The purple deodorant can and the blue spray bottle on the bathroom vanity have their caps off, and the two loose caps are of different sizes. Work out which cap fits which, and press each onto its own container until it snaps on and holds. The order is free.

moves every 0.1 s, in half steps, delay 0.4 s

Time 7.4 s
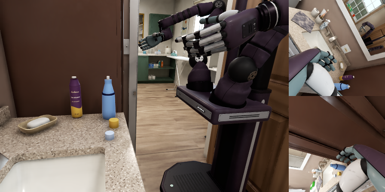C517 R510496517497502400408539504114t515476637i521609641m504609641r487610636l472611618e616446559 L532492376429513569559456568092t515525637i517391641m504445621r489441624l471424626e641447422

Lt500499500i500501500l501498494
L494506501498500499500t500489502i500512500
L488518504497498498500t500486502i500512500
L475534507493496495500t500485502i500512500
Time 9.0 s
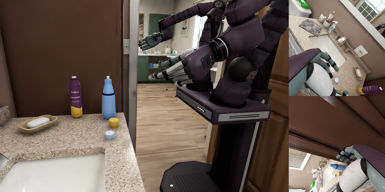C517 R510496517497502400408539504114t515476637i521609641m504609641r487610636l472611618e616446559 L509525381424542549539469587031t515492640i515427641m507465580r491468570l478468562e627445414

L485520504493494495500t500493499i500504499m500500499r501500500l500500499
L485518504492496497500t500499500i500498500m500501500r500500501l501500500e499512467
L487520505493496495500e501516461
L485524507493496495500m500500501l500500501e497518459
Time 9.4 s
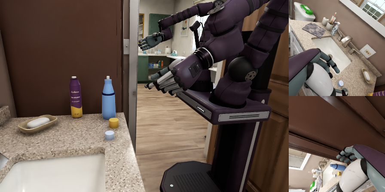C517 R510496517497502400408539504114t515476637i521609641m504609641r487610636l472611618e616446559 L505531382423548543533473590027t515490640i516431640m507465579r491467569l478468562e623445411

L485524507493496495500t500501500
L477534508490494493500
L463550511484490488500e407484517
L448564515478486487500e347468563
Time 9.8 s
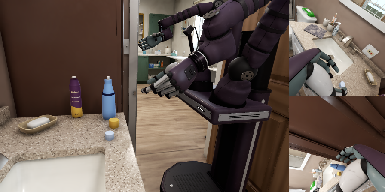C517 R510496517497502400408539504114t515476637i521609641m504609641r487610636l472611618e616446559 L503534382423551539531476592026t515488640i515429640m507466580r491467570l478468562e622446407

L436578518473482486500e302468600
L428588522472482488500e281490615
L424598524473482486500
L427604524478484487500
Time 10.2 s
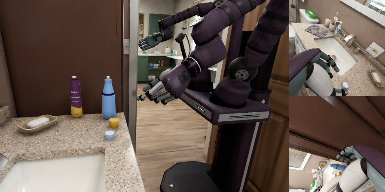C517 R511496517497502400408539504114t515476637i521609641m504609641r487610636l472611618e616446559 L499541383425557533526480594027t515488640i515428640m507465580r491467570l478468563e617447403

R502498501 L436598521481486489500
L446586518487490491500
L457568512492494494500
L470550508
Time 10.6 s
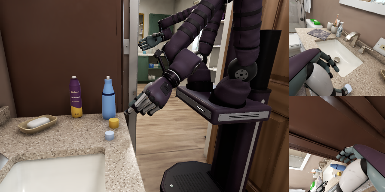C517 R510496517497502400408539504114t515476637i521609641m504609641r487610636l472611618e616446559 L486557385428568515515494599027t515488640i515428640m507465580r491467570l478468563e577446424

L482530504
hold
hold
hold
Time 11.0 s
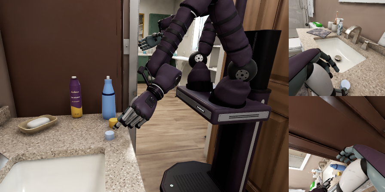C517 R510496517497502400408539504114t515476637i521609641m504609641r487610636l472611618e616446559 L478570387430571508510500599027t515488640i515428640m507465580r491467570l478468563e558454432

hold
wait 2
L503498500
hold
hold
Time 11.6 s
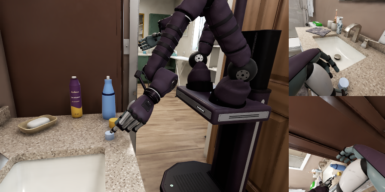C517 R510496517497502400408539504114t515476637i521609641m504609641r487610636l472611618e616446559 L477572388430571507510500599027t515488640i515428640m507465580r491467570l478468563e556456433

L497508500
L490520500t500499500
L484532501t500495499i500504499m500500498r500500498l500500499
L483538500t500497500i500503500m500499500r500501500l500501500
L486536500t500497500i500503500m500500499r500500499l500500499
L487528501t500501501i500498501m500500501r500500501l500500501
L493518500t500496500i500503500m500500499r500500499l500500499
Lt500501500i499500500m500500501r500500501l500500501
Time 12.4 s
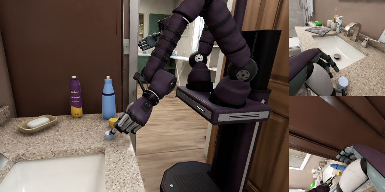C517 R510496517497502400408539504114t515476637i521609641m504609641r487610636l472611618e616446559 L475575388430571507510500599023t515485639i515430640m507465579r491467570l478468562e552459433

hold
Lt500495500i500504500
Lt500495500
Lt500495500i500505500
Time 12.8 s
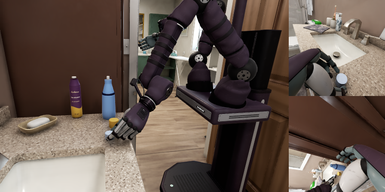C517 R510496517497502400408539504114t515476637i521609641m504609641r487610636l472611618e616446559 L473580388430571507510500599022t515485640i515431641m507465579r491468570l478468562e549462433

Lt500501500i500501500
Lt500497499i500504499m500500499r500500499l500500499
Lt500493499i501506498m500500496r500500496l500500497
hold
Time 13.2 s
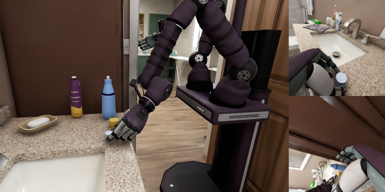C517 R510496517497502400408539504114t515476637i521609641m504609641r487610636l472611618e616446559 L472580388430571507510500599016t515481640i515435640m507465580r491468570l478468563e548462433

Li501506498m500500496r500500496l500500497
Lt501494499m500500496r500499496l500499497
Lm500500496l500499497
Lm500500496r500499497l500499497
Lm500500496r500499497l500499497
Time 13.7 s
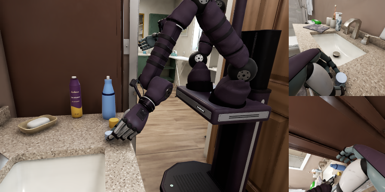C517 R510496517497502400408539504114t515476637i521609641m504609641r487610636l472611618e616446559 L472580388430571507510500599014t515480640i515436640m507465576r491468567l478468560e548462433

hold
L502492501m500499498r500499498l500499498
L502478504
L501460508
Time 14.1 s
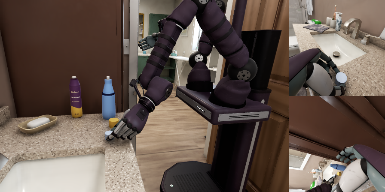C517 R510496517497502400408539504114t515476637i521609641m504609641r487610636l472611618e616446559 L472580388430571507510500599014t515479640i515436640m507465572r491467563l478467557e548462433

L498442516
L496424527500502500500
L494408540500504500500e563450542
L491396550500508500500e574446548
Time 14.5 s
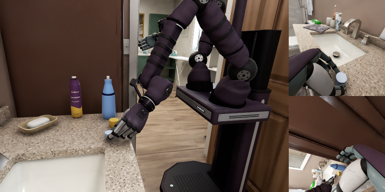C517 R510496517497502400408539504114t515476637i521609641m504609641r487610636l472611618e616446559 L472579388430571507510500599014t515479640i515436640m507464568r491465560l478466554e549462433

L489390561500512500500e580448549
L487388567500514500500e583454549
L486388571500516500500e583460549
L484390577500518500500
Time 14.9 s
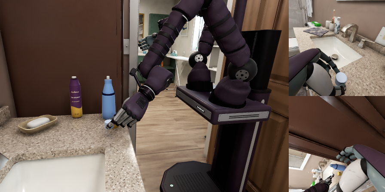C517 R510496517497502400408539504114t515476637i521609641m504609641r487610636l472611618e616446559 L472566392430571508511500599014t515479640i515436640m507464568r491465560l478466554e559453439

L483394583500518500500
L481402589502518501500
L481418592502516501500
L484438589500512500500
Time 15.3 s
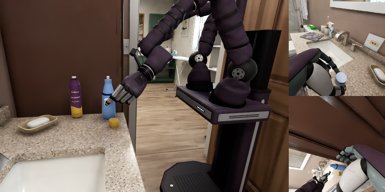C517 R510496517497502400408539503114t515476637i521609641m504609641r487610636l472611618e616446559 L470549403431572513518500598014t515479640i515436640m507464568r491465560l478466554e573446447

L486460586500508500500
L487480574
L490496559
L494504540500502500500
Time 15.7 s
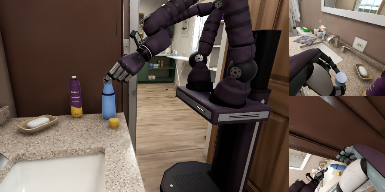C517 R510496517497502400408539503114t515476637i521609641m504609641r487610636l472611618e616446559 L467535416432571518526500597014t515479640i515436640m507464568r491465560l478466554e582442442

hold
hold
hold
hold
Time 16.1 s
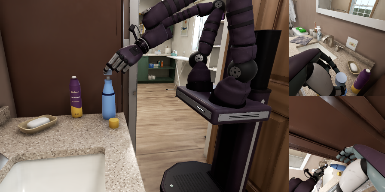C517 R510496517497502400408539504114t515476637i521609641m504609641r487610636l472611618e616446559 L464530429433571520529500596014t515479640i515436640m507464568r491465560l478466554e584441442

L502508501503500500500t500492498i500508498
L502516501504500498500t501485497i501514496
L502520501t501480495i502518494m500499499r500499499l499499499e488504514
L503520500503500500500i502519493m500499498r500499498e488504516
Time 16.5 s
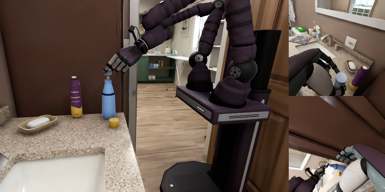C517 R510496517497502400408539504114t515476637i521609641m504609641r487610636l472611618e616446559 L464531432433571521530500595014t515479640i515436640m507464568r491465560l478466554e584442443

L503518500i502519493r500499498e489504519
L503516500e490504517
L501518498l500500499e488504521
L501518498e487506522
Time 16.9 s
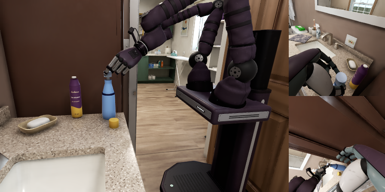C517 R510496517497502400408539504114t515476637i521609641m504609641r487610636l472611618e616446559 L464533432434572522530499595013t515478639i515437640m507463568r491465559l477465553e583442444

L503520500e487506522
L503520500e488506521
Le488506516
hold
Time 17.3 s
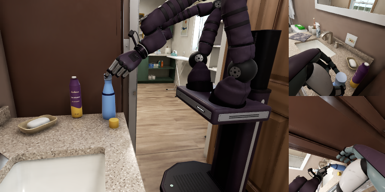C517 R510496517497502400408539504114t515476637i521609641m504609641r487610636l472611618e616446559 L464536432434571522530498595013t515478639i514437640m507463566r491464558l477465552e581443447

L500504500t497481495m500500499l500499500
L500494500
L500488500
L500484500
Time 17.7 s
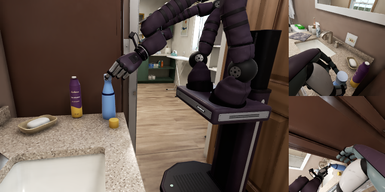C517 R510496517497502400408539504114t515476637i521609641m504609641r487610636l472611618e616446559 L464538432433571522530498595013t518478639i515438639m507463566r491464558l477465552e580443450

L501486498
L501488498
hold
hold
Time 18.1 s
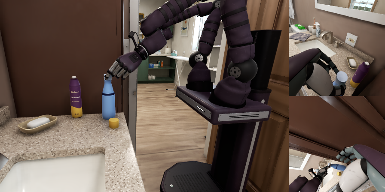C517 R510496517497502400408539504114t515476637i521609641m504609641r487610636l472611618e616446559 L464537432434571522530498595013t515478639i514437640m507463565r491464558l477464552e580443448

hold
hold
hold
hold
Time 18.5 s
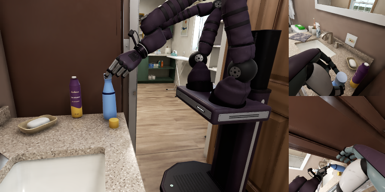C517 R510496517497502400408539504114t515476637i521609641m504609641r487610636l472611618e616446559 L464536432434571522530498595013t513477639i514437640m507463565r491464558l477464552e581443447

hold
hold
hold
L504504498505500503500
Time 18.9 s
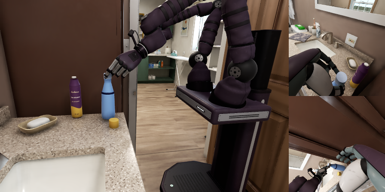C517 R510496517497502400408539504114t515476637i521609641m504609641r487610636l472611618e616446559 L464536432434571522530498595013t513477639i514437640m507463565r491464558l477464552e581443446

L504508498510500507500t502486497i502515495
L504508498510500507500t501495499i501505499
Lt500501500i500499500
Lt500503500i500497500
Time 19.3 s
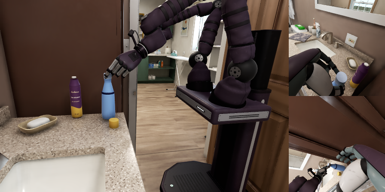C517 R510496517497502400408539504114t515476637i521609641m504609641r487610636l472611618e616446559 L464536432433571523530498595013t513477639i514437640m507463565r491464558l477464552e581443447

Lt500505500i500495500
Lt501508500i501493500m500502506r500502505l501502504
Li501495500m500501507r500504508l501504507
Li501499500m500500509r501503508l501503507
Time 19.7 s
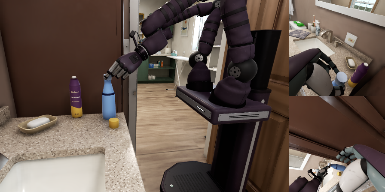C517 R510496517497502400408539504114t515476637i521609641m504609641r487610636l472611618e616446559 L464537432431568525530495595016t513479639i514435640m507463565r491464558l477464552e581443449

Lm500500508r500501506l500501506
Lt501500500i500501500m500501506r500500504l500501504
Lm500501504r500500503
hold
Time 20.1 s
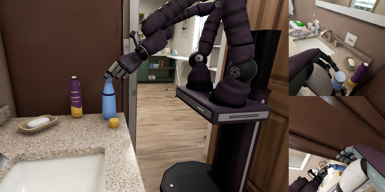C517 R510496517497502400408539504114t515476637i521609641m504609641r487610636l472611618e616446559 L464537432431568526530495595025t514487639i515428640m507464572r491467564l478467557e581443449

hold
L511490495t500504500i500495500
L523482489
L539484476e538488471
L553498464e538488481
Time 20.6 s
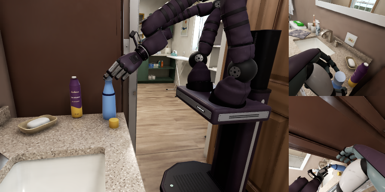C517 R510496517497502400408539504114t515476637i521609641m504609641r487610636l472611618e616446559 L464537432431568525530495595025t515487639i515429640m507465579r491468570l478469562e580443449

L559530451498498499500e518496513
L559560444496496499500e488504524
L550590440494494498500e456514513
L539604442493494500500e429522489
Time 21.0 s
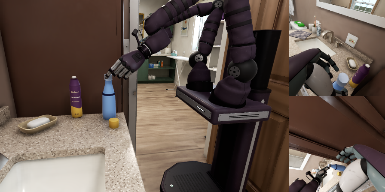C517 R510496517497502400408539503114t515476637i521609641m504609641r487610636l472611618e616446559 L468535430431568525530495595031t515491639i515425640m507465580r491468570l478469562e584442446

L521610446494494501500e410532478
L509608453496496502500e399540477
L502598460496496502500
L499586467
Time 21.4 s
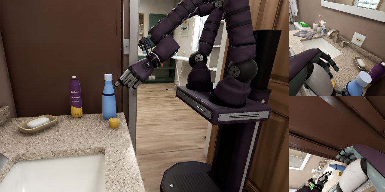C517 R510496517497502400408539504114t515476637i521609641m504609641r487610636l472611618e616446559 L477545421432569522528497596031t515491639i515425640m507465580r491468570l478469562e584442447

L497566476
L497548480
L498528489
L500514493
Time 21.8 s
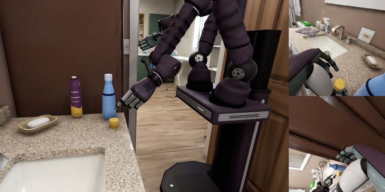C517 R510496517497502400408539504114t515476637i521609641m504609641r487610636l472611618e616446559 L478564412431570518526500597031t515491639i515425640m507465580r491468570l478469562e565449443

hold
hold
hold
L494510501
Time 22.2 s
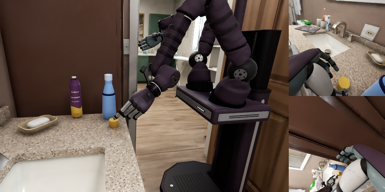C517 R510496517497502400408539504114t515476637i521609641m504609641r487610636l472611618e616446559 L477570410430569518525500597031t515491639i515425640m507465580r491468570l478469562e559453442

L488522504t500501500
L482534504t500498500i500504499m500500499r500500499l500500499
L481538506i500503500m500500501r500500501l500500501
L483536503t500499500i500503500m500500499r500500499l500499500
L488528504t500499501i500500501m500500501r500500501l500500501
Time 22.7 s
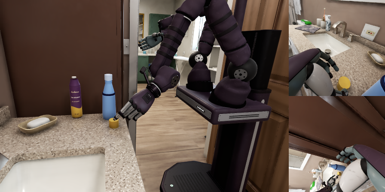C517 R510496517497502400408539504114t515476637i521609641m504609641r487610636l472611618e616446559 L477571410430569518525500597031t515491639i515425640m507465580r491468570l478469562e557454442

L494518501t500499500i500502500m500500499r500500499l500500499
Lt500499500i500500501m500500501r500500501l500501500
Lt500498500i500504500m500500499r500500499l500500499
Lt500497500i500505500m500500501r500500501l500500501
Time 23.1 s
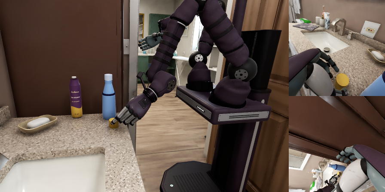C517 R510496517497502400408539504114t515476637i521609641m504609641r487610636l472611618e616446559 L474576411430570518525500597028t515489639i515428640m507465580r491468570l478468563e552458443

Lt500497500i500506499
Lt500496500i500505500
Lt500496500i500505500
Lt500499500i500502500
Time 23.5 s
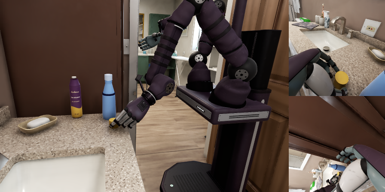C517 R510496517497502400408539504114t515476637i521609641m504609641r487610636l472611618e616446559 L473579411430569518525500597025t515488639i515430641m507465579r491468569l478469562e550460443

Lt500495499i501505498m500500497r500500497l500499497
Lt500494499i501506498m500500496r500500496l500500497
Lt501492499i501507498m500500496l500500497
Lm500500496r500500496l500500497
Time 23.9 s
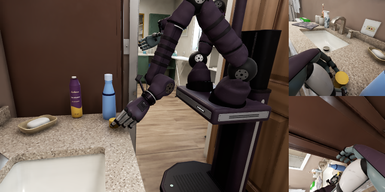C517 R510496517497502400408539504114t515476637i521609641m504609641r487610636l472611618e616446559 L473579411430569518525500597021t515485640i515435641m507465580r491468570l478469563e550460443

Lm500500496l500499497
Lm500500496r500499496l500499497
Lm500500496r500499497l500499497
hold
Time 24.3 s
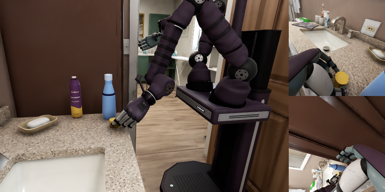C517 R510496517497502400408539504114t515476637i521609641m504609641r487610636l472611618e616446559 L473579411430570518525500597019t515485639i515435640m507465576r491468567l478468560e550460443

L500490500m500499497r500499498l500499498
L497476500
L490458497m500498498r500498498l499499499
L480438498
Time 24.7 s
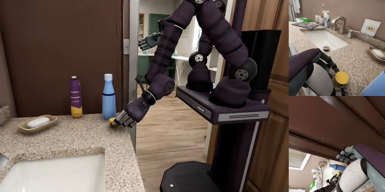C517 R510496517497502400408539504114t515476637i521609641m504609641r487610636l472611618e616446559 L473579411430570518525500597019t515484639i515436640m507465571r491467562l478467556e550460443

L463420493e543468518
L447406492500502500500e545470527
L434396490500504500500e538476539
L425390491500508500500e528488554
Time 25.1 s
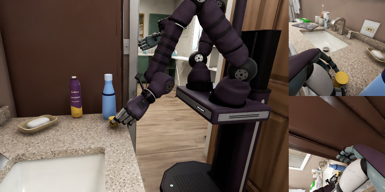C517 R510496517497502400408539504114t515476637i521609641m504609641r487610636l472611618e616446559 L472575411430569518525500597020t515484639i515436640m507463568r491465560l477466554e553457444

L420388499500508500500e511504584
L415388513500510500500e494528619
L412392534499510502500e482554649
L415396555499510502500e477574657
